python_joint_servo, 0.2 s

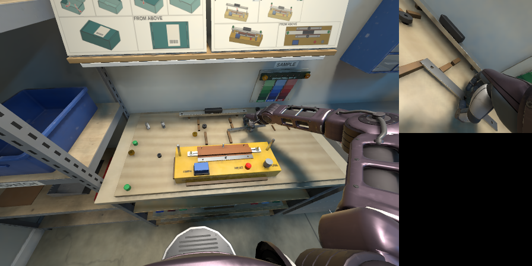R joints 92 51 -121 78 77 -27 31, 600 -292 26, 0 0 -100, 99 16 0, 14, tips 14 21 90, 14 58 92, 5 37 63, -8 34 55, -18 32 50. Torso joints 683. Base. Camera 129 -8 542, 66 -4 -75, -7 -100 0
arm.servo_j([1.605, 0.893, -2.117, 1.361, 1.352, -0.467, 0.539])
arm.gripper.move(0.014)
arm.move_thumb(0.014, 0.021, 0.090)
arm.move_index(0.014, 0.058, 0.092)
arm.move_middle(0.005, 0.037, 0.063)
arm.move_ring(-0.008, 0.034, 0.055)
arm.move_little(-0.018, 0.032, 0.050)
torso.move(0.683)
base.move(0.000, 0.000, 0.000)

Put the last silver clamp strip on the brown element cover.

arm.servo_j([1.600, 0.887, -2.118, 1.356, 1.345, -0.468, 0.543])
arm.move_index(0.014, 0.058, 0.091)
